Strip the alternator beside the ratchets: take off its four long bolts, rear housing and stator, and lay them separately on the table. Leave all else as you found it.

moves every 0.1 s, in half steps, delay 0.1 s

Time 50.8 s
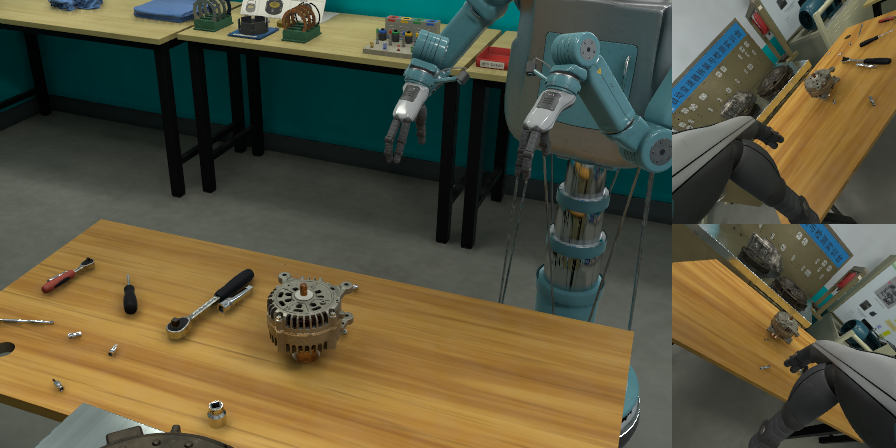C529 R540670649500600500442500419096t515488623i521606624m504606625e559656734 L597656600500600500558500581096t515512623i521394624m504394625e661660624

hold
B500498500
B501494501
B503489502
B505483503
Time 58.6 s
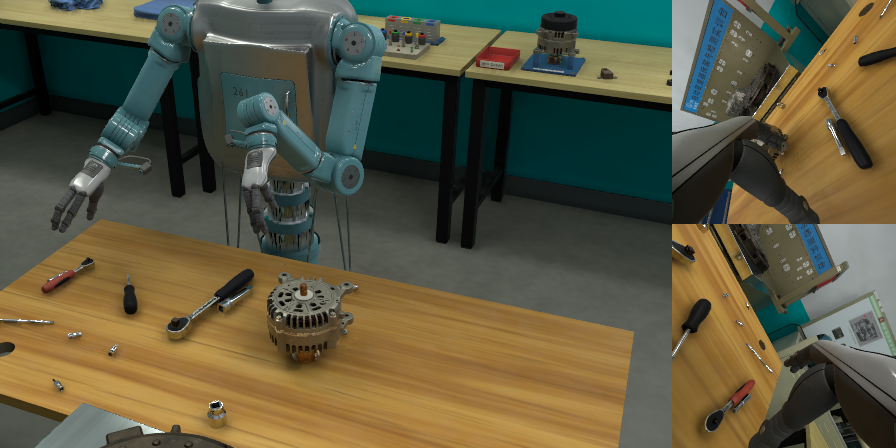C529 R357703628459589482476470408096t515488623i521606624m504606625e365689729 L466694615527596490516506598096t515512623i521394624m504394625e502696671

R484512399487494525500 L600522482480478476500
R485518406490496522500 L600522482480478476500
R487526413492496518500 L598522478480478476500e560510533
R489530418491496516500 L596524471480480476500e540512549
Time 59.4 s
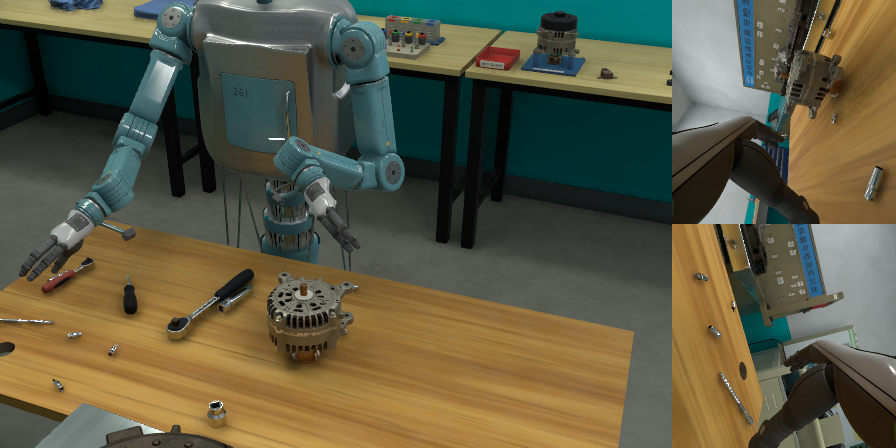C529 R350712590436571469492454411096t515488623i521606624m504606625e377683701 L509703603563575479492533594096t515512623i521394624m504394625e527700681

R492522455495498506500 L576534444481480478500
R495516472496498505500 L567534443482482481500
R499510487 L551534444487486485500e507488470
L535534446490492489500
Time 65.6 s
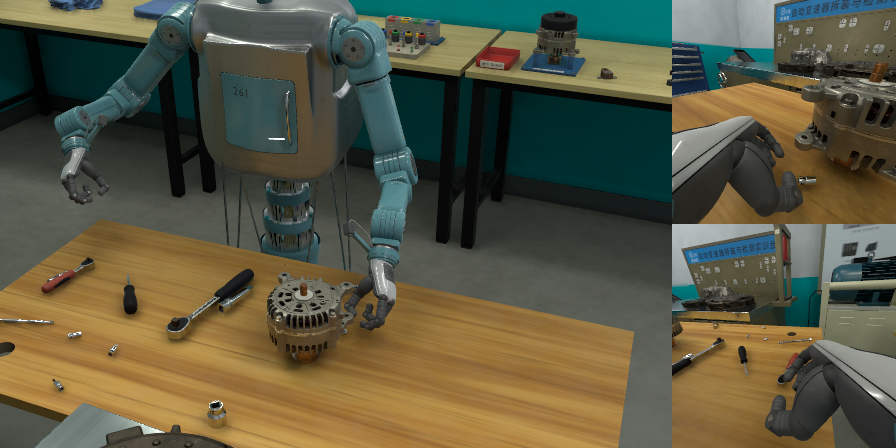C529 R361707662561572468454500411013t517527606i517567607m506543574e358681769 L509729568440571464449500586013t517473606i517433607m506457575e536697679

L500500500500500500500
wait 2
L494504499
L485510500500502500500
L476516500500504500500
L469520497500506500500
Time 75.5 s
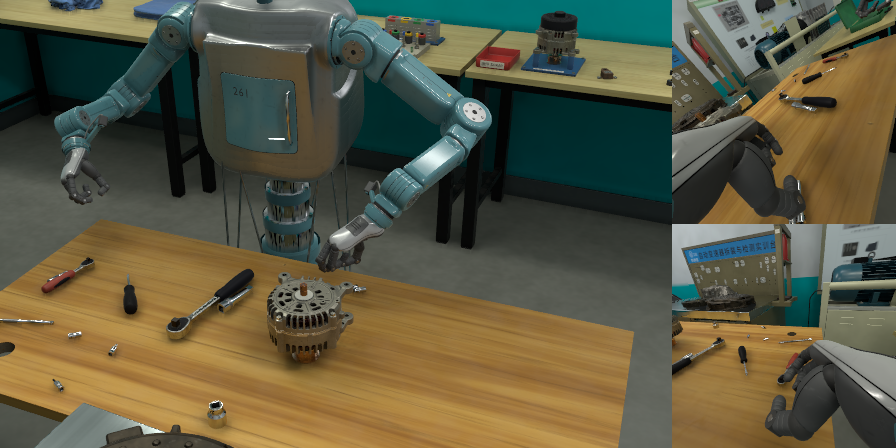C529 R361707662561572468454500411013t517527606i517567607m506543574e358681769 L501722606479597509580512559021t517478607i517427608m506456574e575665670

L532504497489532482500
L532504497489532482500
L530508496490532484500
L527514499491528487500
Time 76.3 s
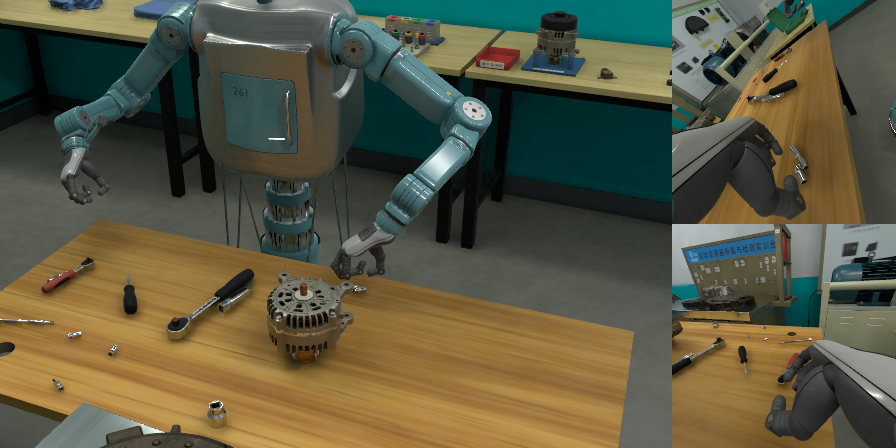C529 R361707662561572468454500411013t517527606i517567607m506543574e358681769 L512728605499600500597501525021t517478607i517427608m506456574e574663667

hold
hold
hold
L502508501500490500500
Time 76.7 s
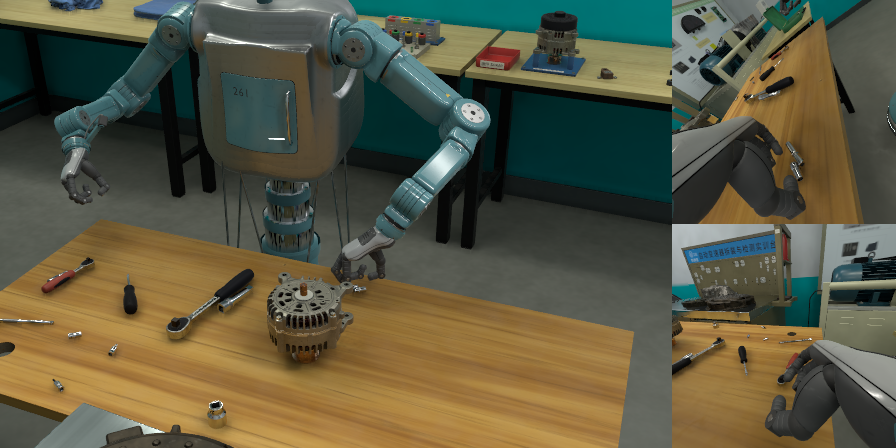C529 R361707662561572468454500411013t517527606i517567607m506543574e358681769 L513730605500600500597500524021t517478607i517427608m506456574e573664667

L503516499500482500500
L503520499500486500500
L500520500
L499518502
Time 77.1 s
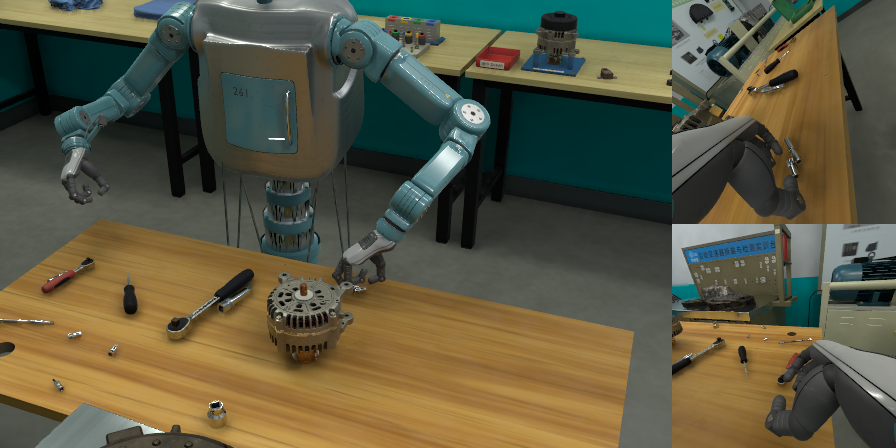C529 R361707662561572468454500411013t517527606i517567607m506543574e358681769 L513733605500600500594500533021t517478607i517427608m506456574e573665668

L500512500
hold
L500502500
hold
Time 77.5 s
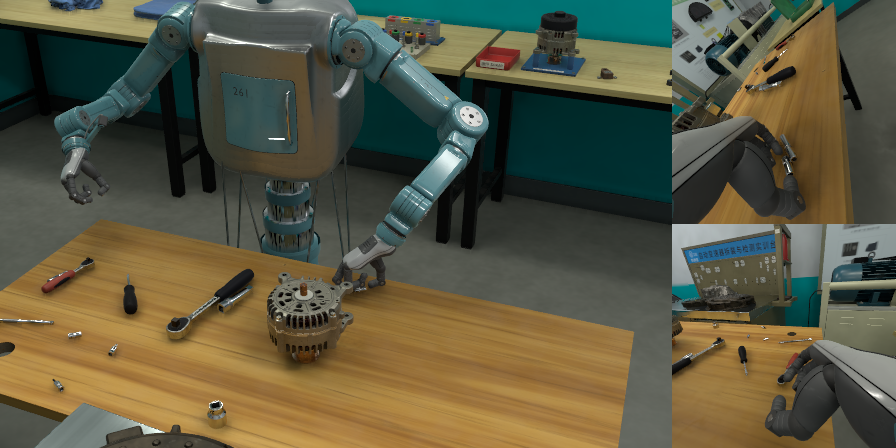C529 R361707662561572468454500411013t517527606i517567607m506543574e358681769 L513735605500600500595500533021t517478607i517427608m506456574e573667668

hold
L500502500
L500504500
L500506500
L500506500
L500506500
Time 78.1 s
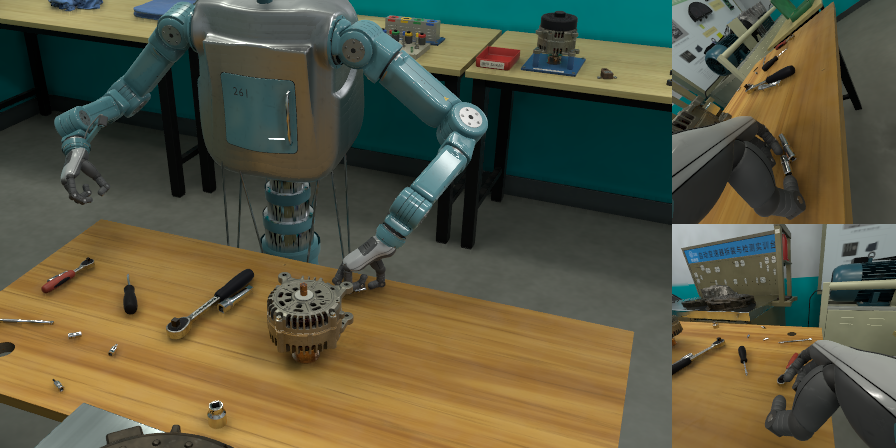C529 R361707662561572468454500411013t517527606i517567607m506543574e358681769 L513736605500600500594500533021t517478607i517427608m506456574e572667668

L500506500
L500506500
L500506500
L500508500
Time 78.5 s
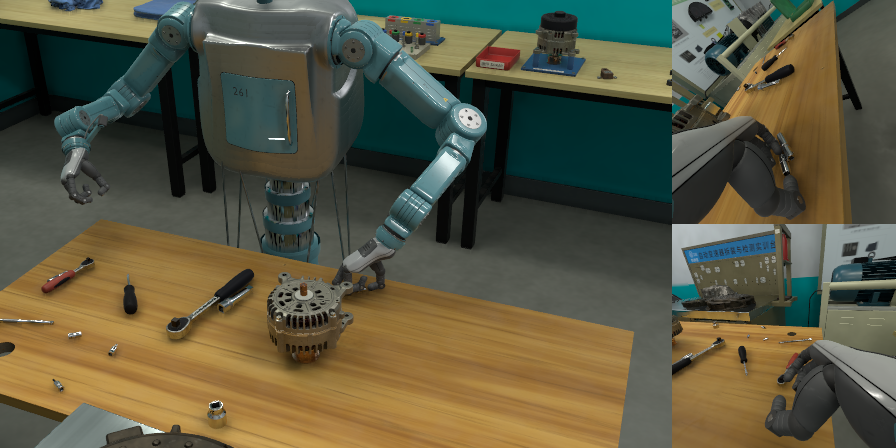C529 R361707662561572468454500411013t517527606i517567607m506543574e358681769 L513737605500600500594500533021t517478607i517428607m506456574e572668668

L500500500
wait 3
Li500500501
hold
Lt501495500i501505501
hold
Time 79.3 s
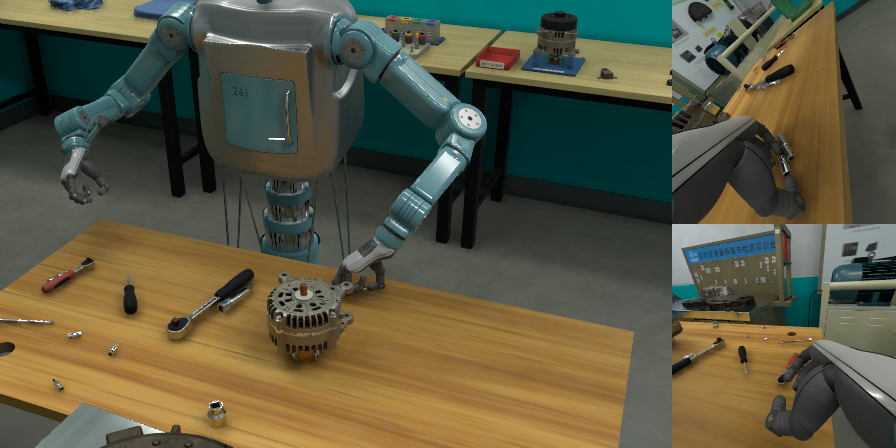C529 R361707662561572468454500411013t517527606i517567607m506543574e358681769 L513737605500600500594500533021t517478607i517428608m506456574e572668668

Li500505500
Lt500498500i500505500
Li500505500
Lt500498500i501505500
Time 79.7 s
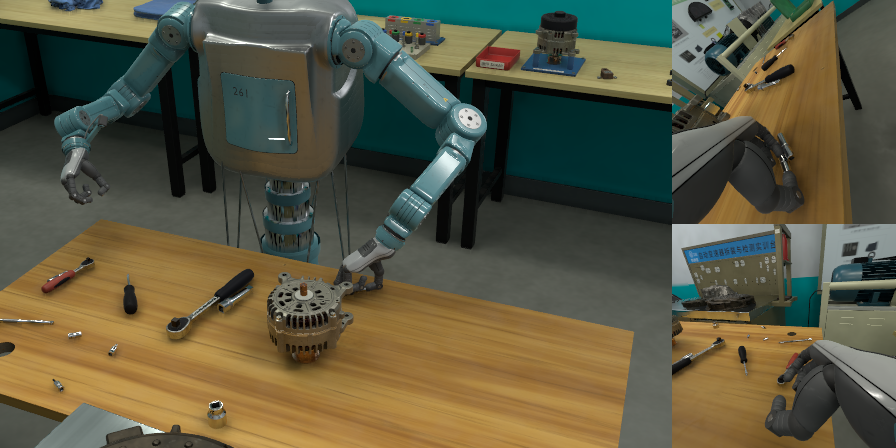C529 R361707662561572468454500411013t517527606i517567607m506543574e358681769 L513737605500600500595500533013t517473607i517434608m506456574e572668668

Li500503500
Lt500498499i500503499m500500499
Lt500494497i501506497m500500497
Lt501491495i502509495
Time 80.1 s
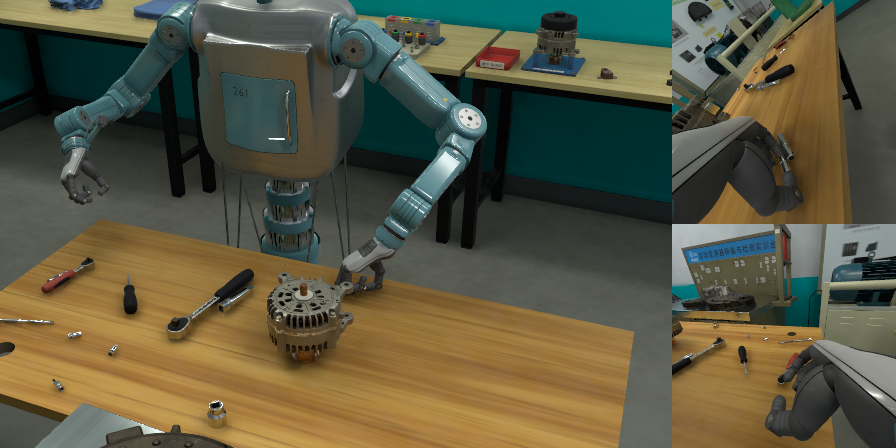C529 R361707662561572468454500411013t517527606i517567607m506543574e358681769 L513737605500600500595500533011t517472607i518437608m506456574e572668668

Lt501491496m500500497
Lt501490496i502511495m500500497
L500502500i502512495m500500497
Lm500500497
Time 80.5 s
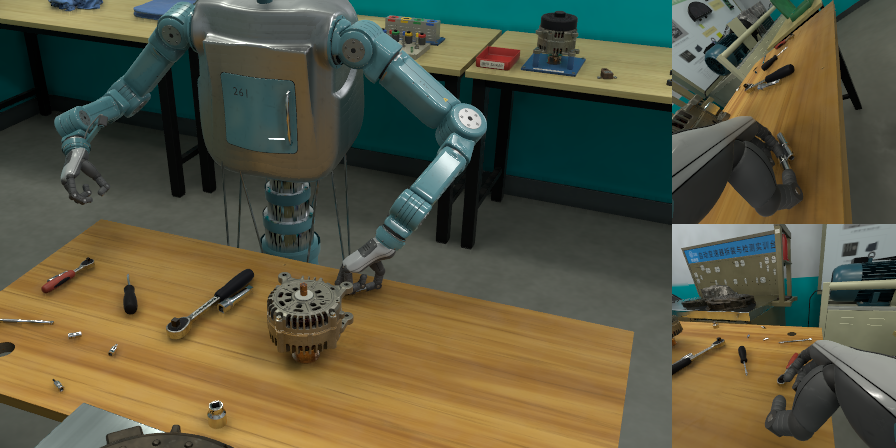C529 R361707662561572468454500411013t517527606i517567607m506543574e358681769 L513737605500600500594500533009t518471606i518437608m506456570e572668668

hold
Lm500500497
hold
Lm500500497
hold
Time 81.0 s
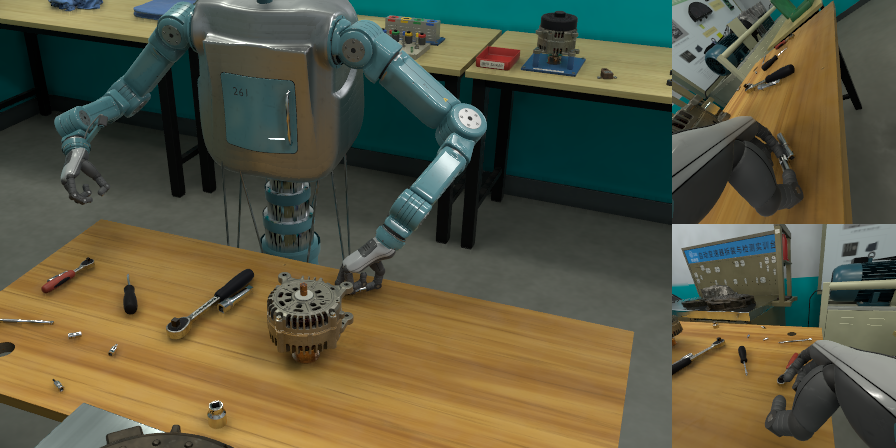C529 R361707662561572468454500411013t517527606i517567607m506543574e358681769 L513737605500600500594500533009t519471606i518437608m506456565e572668668

hold
L501498498m500499498
L501494498
L495486498
L486476498
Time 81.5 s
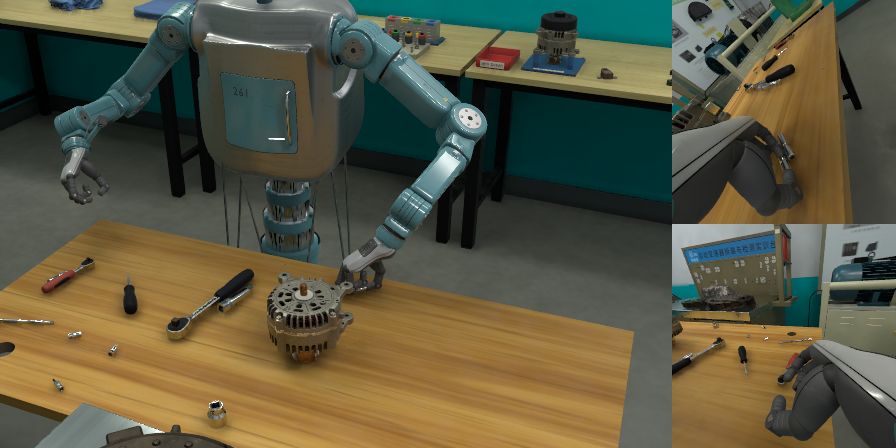C529 R361707662561572468454500411013t517527606i517567607m506543574e358681769 L513736605500600500595500533010t519471606i518437608m506455563e572668668

L471466502500502500500
L460460506500504500500
L446460513500504500500
L435464519500504500500
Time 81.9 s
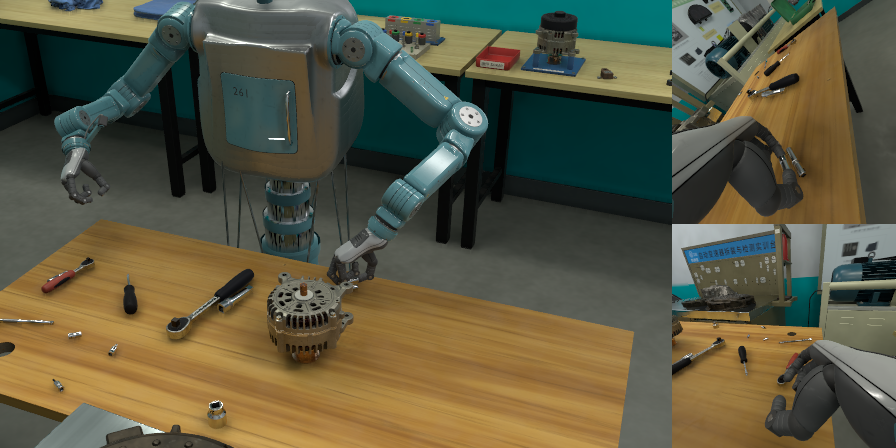C529 R361707662561572468454500411013t517527606i517567607m506543574e358681769 L507730605500600500595500531010t519471606i518437608m506455562e572666666

L420474526500506500500
L412482530502508501500
L406490534501508503500
L401498539499508502500
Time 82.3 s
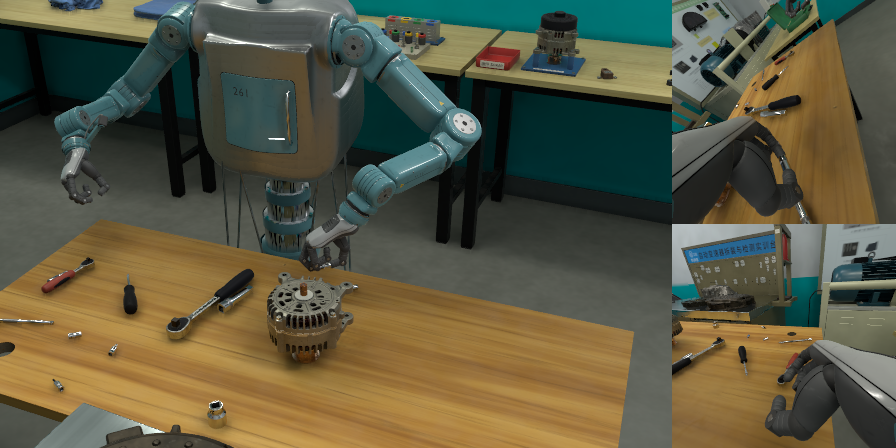C529 R361707662561572468454500411013t517527606i517567607m506543574e358681769 L492724610500600500596499527010t519471606i518437608m506455562e567670663

L398502542500510500500
L399500540500510500500
L399500540500508500500
L398500542500508500500
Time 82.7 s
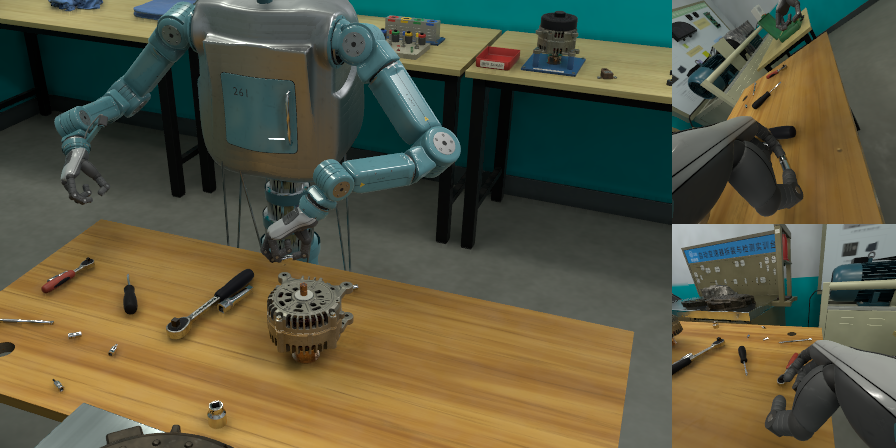C529 R361707662561572468454500411013t517527606i517567607m506543574e358681769 L470724618500600500598500521010t519471606i518437608m506455562e554679659

L398500542499510502500
L399500540499510502500
L399502540500508500500
L399500540500508500500
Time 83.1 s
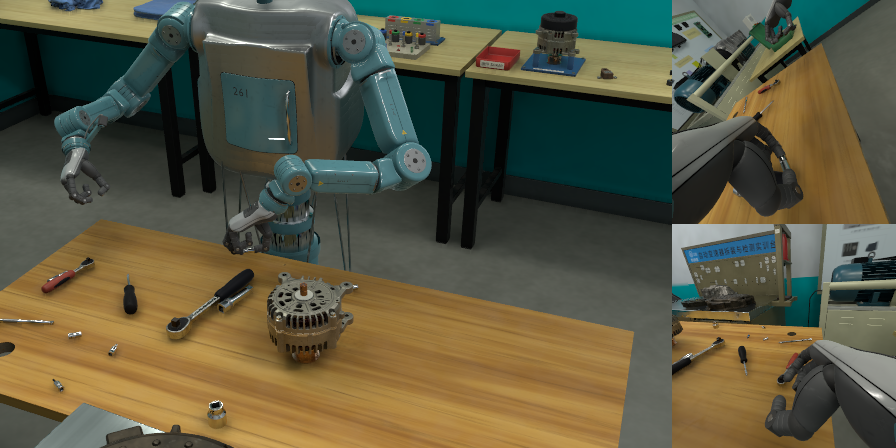C529 R361707662561572468454500411013t517527606i517567607m506543574e358681769 L449724627500600500599500514010t519471606i518437608m506455562e538686657

L398500542500510500500t499491496i502512493
L398500542499510502500
L399500540499508502500
L399500540500508500500
